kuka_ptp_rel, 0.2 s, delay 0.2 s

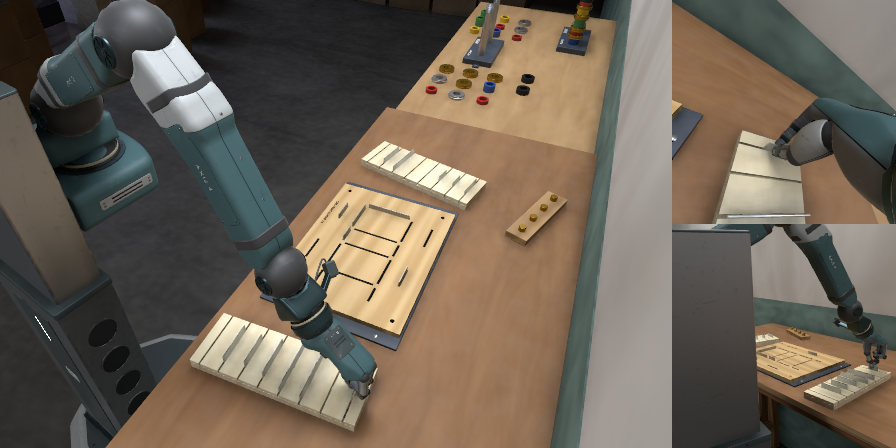R joints 92 51 97 -7 8, 56 -632 43, 8 -5 -100, -15 -99 4, 0, tips 15 42 124, 16 54 125, 6 43 71. Torso joints 708. Base. Camera -307 -861 769, 60 44 -66, 59 -81 0

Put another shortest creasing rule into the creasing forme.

PTP_REL {A1 -2.77, A2 -3.45, A3 4.25, A4 -1.45, A5 1.94}
SET_middle({middle_x 0.0, middle_y 0.1, middle_z -2.2})
